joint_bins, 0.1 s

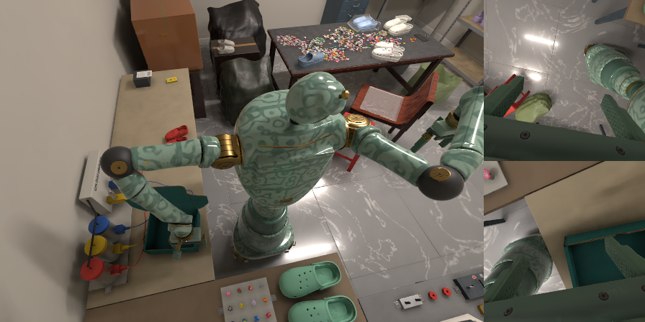R joints -10 111 -42 134 60 -39 81, 225 -431 970, 13 -2 -99, -15 -99 0, 110. L joints 110 5 59 123 12 130 -3, 149 502 1306, 0 0 -100, 0 -100 0, 110. Torso joints 448. Base. Camera 499 -281 1943, -55 13 -82, 21 98 1

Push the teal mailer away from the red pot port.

129 130 129 131 130 127 129 255 128 128 128 128 128 128 128 255 128 128 128 128
